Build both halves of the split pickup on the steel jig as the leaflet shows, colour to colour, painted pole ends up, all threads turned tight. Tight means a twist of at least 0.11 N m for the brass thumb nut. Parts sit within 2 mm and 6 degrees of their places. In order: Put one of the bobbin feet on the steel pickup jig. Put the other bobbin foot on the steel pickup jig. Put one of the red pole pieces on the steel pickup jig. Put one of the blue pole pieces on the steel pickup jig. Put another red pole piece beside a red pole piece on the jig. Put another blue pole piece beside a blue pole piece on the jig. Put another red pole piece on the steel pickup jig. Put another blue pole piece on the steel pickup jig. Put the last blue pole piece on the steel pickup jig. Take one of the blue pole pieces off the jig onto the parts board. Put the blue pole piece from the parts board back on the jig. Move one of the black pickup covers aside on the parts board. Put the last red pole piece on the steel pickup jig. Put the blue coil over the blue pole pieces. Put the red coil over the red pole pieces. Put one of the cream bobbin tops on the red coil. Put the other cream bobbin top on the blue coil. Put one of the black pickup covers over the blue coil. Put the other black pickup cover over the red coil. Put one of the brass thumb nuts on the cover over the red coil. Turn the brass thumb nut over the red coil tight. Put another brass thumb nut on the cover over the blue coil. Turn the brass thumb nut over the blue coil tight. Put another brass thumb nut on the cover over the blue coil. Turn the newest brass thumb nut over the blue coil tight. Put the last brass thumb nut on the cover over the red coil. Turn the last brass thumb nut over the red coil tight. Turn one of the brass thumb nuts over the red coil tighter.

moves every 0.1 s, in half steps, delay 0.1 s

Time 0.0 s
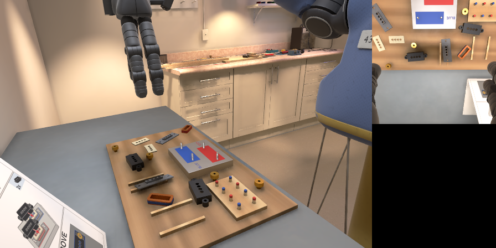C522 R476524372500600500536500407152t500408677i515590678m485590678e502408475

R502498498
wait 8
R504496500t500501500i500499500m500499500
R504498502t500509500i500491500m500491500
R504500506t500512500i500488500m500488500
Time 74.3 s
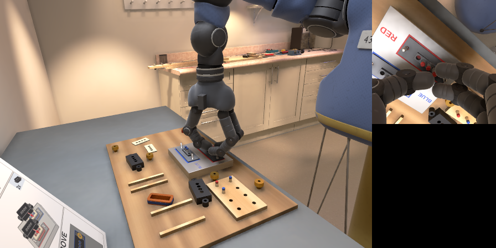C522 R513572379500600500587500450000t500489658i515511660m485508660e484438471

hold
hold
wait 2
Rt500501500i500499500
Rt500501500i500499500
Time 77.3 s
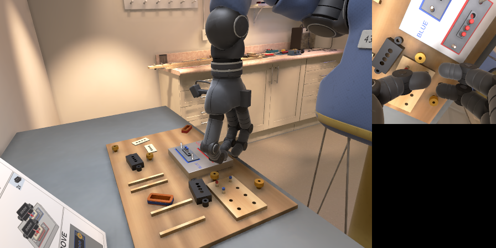C522 R520568363500600500557500582007t500485659i515515661m485514660e484430452

R515508475500432500500e495504472
R513510479500444500500e495506476
R509512482498456500500e497510482
R507514486498468500500
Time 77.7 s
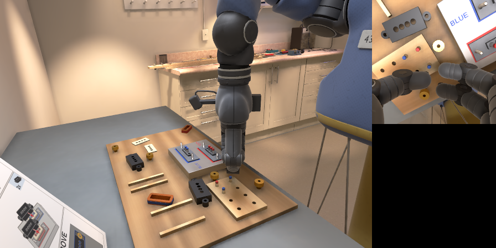C522 R522570358500600501513499599007t500485659i515515661m485514660e484430444

R506514492500480500500
R504512496
hold
R502500500
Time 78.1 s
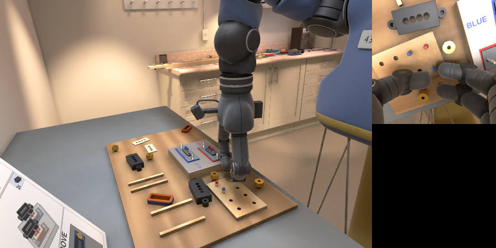C522 R523574357500600500500500600007t500485659i515515661m485514660e483433441

hold
hold
hold
R504504498500494502500
R504510500500490502500
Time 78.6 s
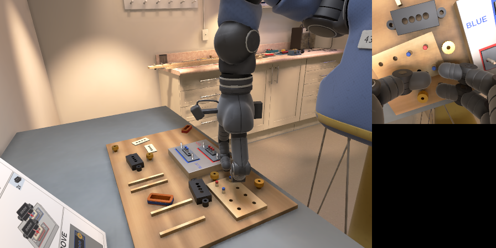C522 R523574357500600500500500600007t500485659i515515661m485514660e483433441

R502512500500492500500
R502510498
R502510498
R502512500
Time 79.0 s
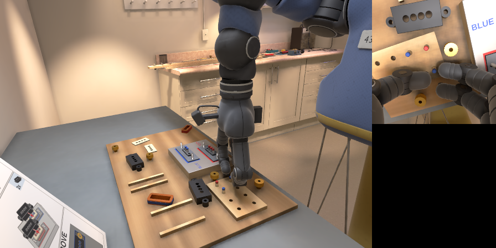C522 R523576357500600500495500600007t500485659i515515661m485514660e482435440

R502510500
R502504498
R502500498
Rt500505500i500495500m500496501
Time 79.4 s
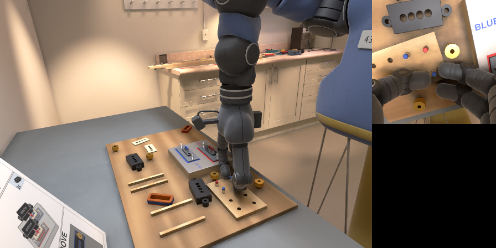C522 R523579357500600500495500600007t500485659i515515660m485514660e481436439

Rt500506500
Ri500495500m500495500
Rt500501500i500498500m500498500
Rt500500499i500499499m500499499
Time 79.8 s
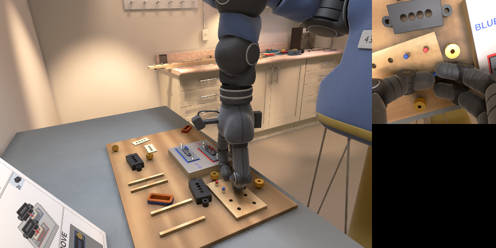C522 R523579357500600500495500600000t500489659i515511661m485509660e481436439

hold
Rt500502499i500498499m500499499
hold
hold
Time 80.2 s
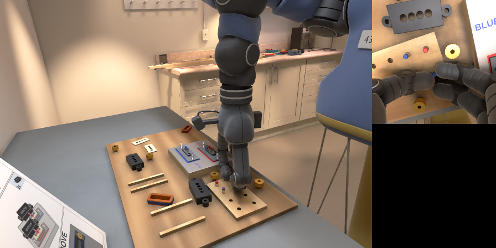C522 R523579357500600500495500600000t500489658i515511660m485509659e481437439

R504492500
R504484500t500501499
R502476498
R502470500
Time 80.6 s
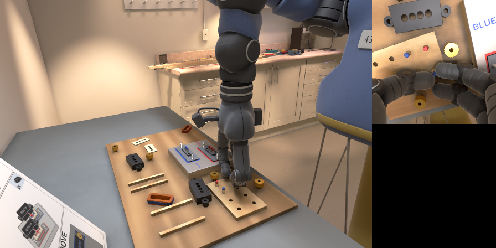C522 R523577357500600500495500600000t500489659i515511660m485508659e482436440

R500462506500496500500e511474525
R491456514500488500500e514470539
R475456531500470500500e515474565
R460458552500452500500e518480591
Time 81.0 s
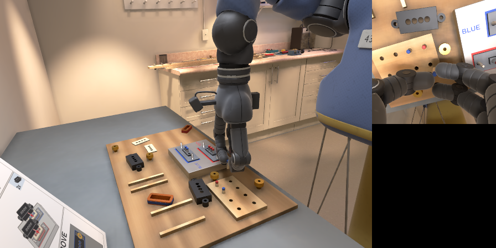C522 R520567361500600500483500599000t500489658i515511660m485508659e485428449

R447468568500440500500e519486605
R441478575502434500500
R441492575502432500500
R443502571502432500500
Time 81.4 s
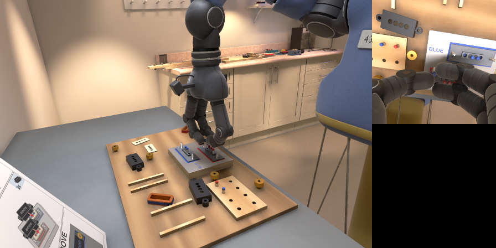C522 R509563375500600499444501583000t500489658i515511660m485508659e489426466

R451512564502442500500e511518573
R462520550502454502500e506522554
R475524531502468502500e494538540
R487524517502482502500e485554529
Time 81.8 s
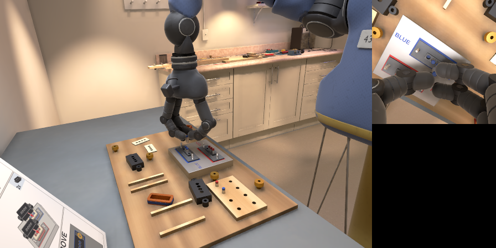C522 R498567388501600500416501554000t500489658i515511660m485508659e491430483

R496518508e485542517
R500512502e492520506
hold
hold
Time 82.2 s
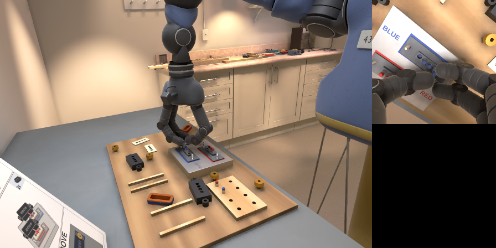C522 R497571390500600500413500550000t500489658i515511660m485508659e489438487

R504496498
hold
hold
R500498500
hold
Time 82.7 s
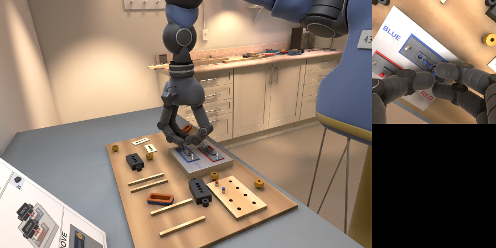C522 R497571390500600500413500550000t500489658i515511660m485508659e488438486

hold
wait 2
R500498498
hold
R502500498
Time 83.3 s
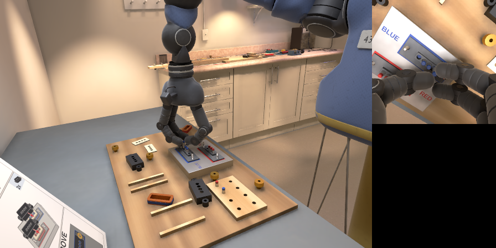C522 R496571390500600500413500550000t500489658i515511660m485508659e488438486

R504502498
R502502500
R502502500
R504502498
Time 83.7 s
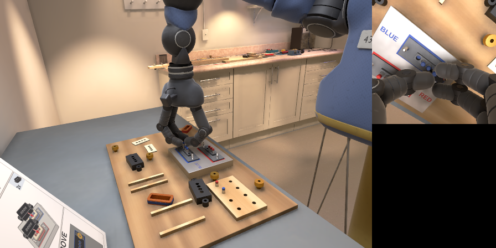C522 R496572390500600500413500550000t500489658i515511660m485508659e488438486

R504500498
hold
hold
hold
R502496500
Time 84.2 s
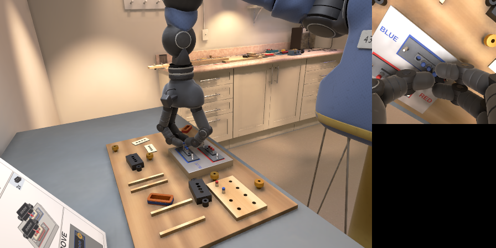C522 R497572390500600500413500550000t500489658i515511660m485508659e488439486

R502494500
R502492500
hold
hold
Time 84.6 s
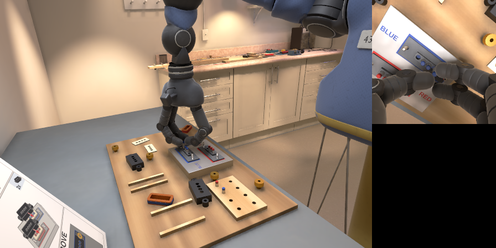C522 R496571390500600500413500550000t500489658i515511660m485508659e488438486

hold
R504498498
hold
R504496498
hold
hold
R502498498
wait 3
R502500498
hold
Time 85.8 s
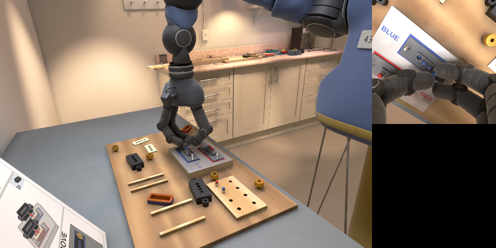C522 R497571390500600500413500550000t500489658i515511660m485508659e488438486

R502502500
R502502500
hold
hold
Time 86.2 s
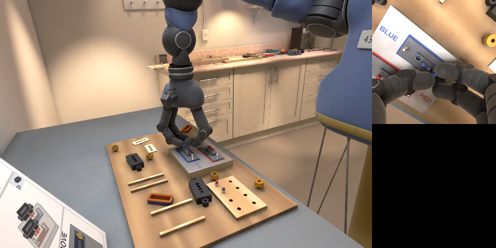C522 R497572390500600500413500550000t500489658i515511660m485508659e488439486

hold
Rt500500501i500499500
Rt500498500i500502500m500502500
Rt500497500i500503500m500503500
Rt500496500i500504500m500504500
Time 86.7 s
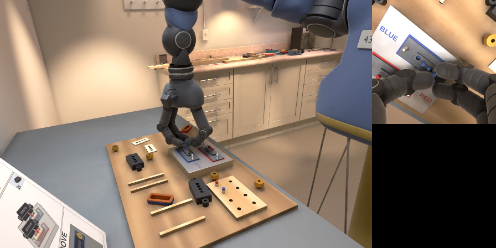C522 R497572390500600500413500550000t500488658i515512660m485509659e488439486

Rt500497500m500504500
R502498498i500501500
Rt500499500m500502501
R502496498
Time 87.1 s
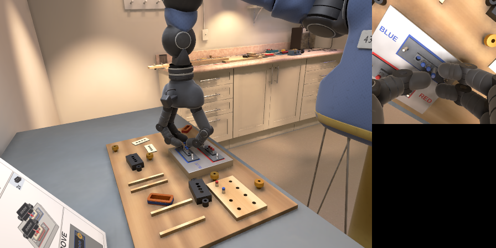C522 R496572390500600500413500550007t500485658i515515660m485513659e488439486

R504492500
R504486500
R502480498
R504478492500506500500
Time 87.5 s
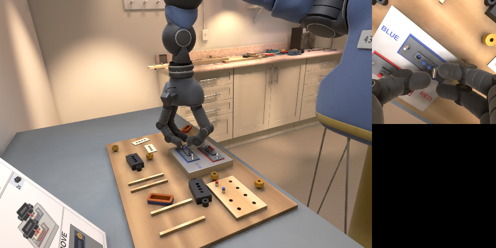C522 R497570390500600500413500550007t500484658i515515660m485514660e488438487

R509476482500518500500
R515478471500534500500e497490478
R522482457500550500500e492488462
R529486445500564500500e488492449
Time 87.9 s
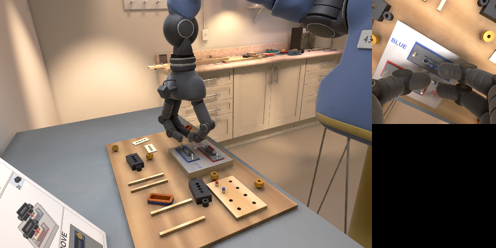C522 R499566385500600500425500566007t500484658i515515660m485514660e489436484

R531490437500572500500e485496441
R533494437500576500500e483502439
R533496435498578500500e485504437
R535500434498580500500e485508433
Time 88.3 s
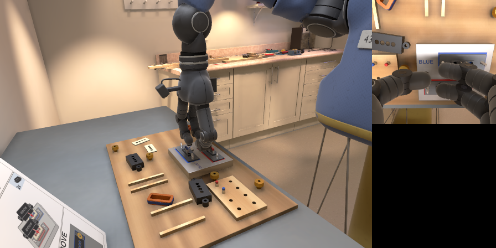C522 R505565372500600501471499596007t500484658i515515660m485514660e486433470

R533502433500580500500e485508429
R533506433500580500500e485514431
R533510435498578500500e485520435
R531512441498572500500e487522439
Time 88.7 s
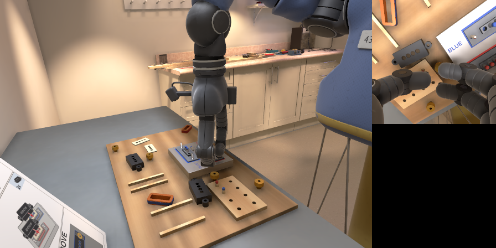C522 R512566357500600501531499595007t500484658i515515660m485514660e483434452

R526516449498564500500e490522446
R522522461498550500500e492526456
R515522473500532500500e489528469
R511520484500518500500e491526482
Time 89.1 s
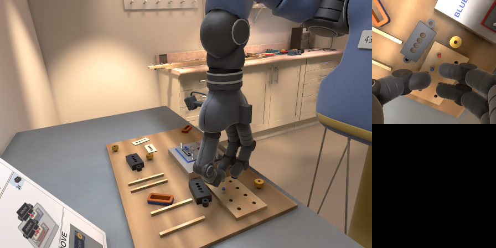C522 R517571347500600501570499571007t500484658i515515660m485514660e480440437

R504514492e494518494
R502508498
hold
hold
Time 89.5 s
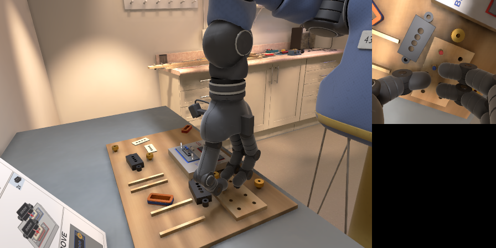C522 R517574346500600500572499569007t500484658i515515660m485514660e479442436

hold
R502504498
R502512498
R502512500
R502508500
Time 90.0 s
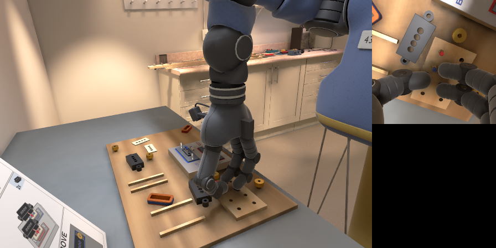C522 R517576346500600500572500569007t500484658i515515660m485514660e479443435

R502508498
R502510498
R502508500
R502506500
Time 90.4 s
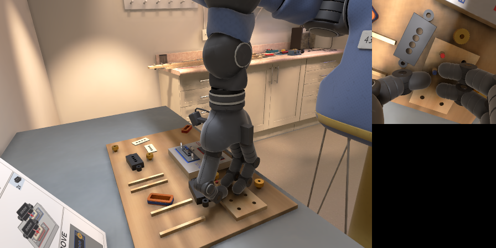C522 R517578346500600500572500569007t500484658i515515660m485514660e478445435

hold
hold
Rt500504500i500496500m500496500
Rt500505500i500495500m500495500
Rt500505500i500495500m500495500
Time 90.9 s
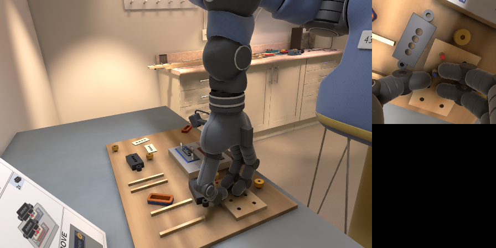C522 R517579346500600500572500569006t500485658i515514660m485513660e478446435

Rt500504500i500495500m500495500
Rt500500499i500499499m500500499
Rm500500499
Rt500502498i500497498m500499499
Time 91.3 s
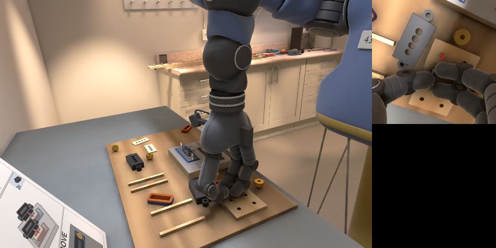C522 R517578346500600500572500569000t500489659i515510661m485508660e478445435

Rt500502499i500497499
hold
hold
R504492498
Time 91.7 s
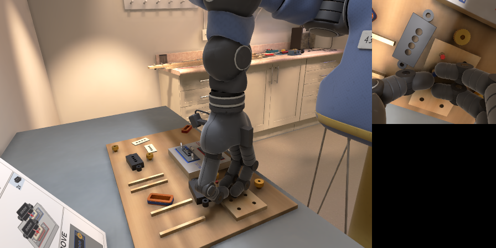C522 R517579346500600500572500569000t500489658i515510660m485507659e478446435

R504484498
R502476500
R502468500500504502500
R498460508500512500500e507476524
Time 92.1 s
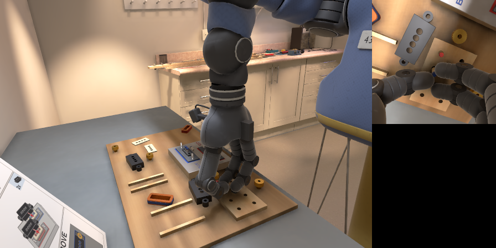C522 R517574346500600500573500568000t500489658i515510660m485507659e479443436

R489456520500524500500e508476540
R476460541500544500500e505486566
R469468559500564500500e504496586
R463478568500576500500e504504594
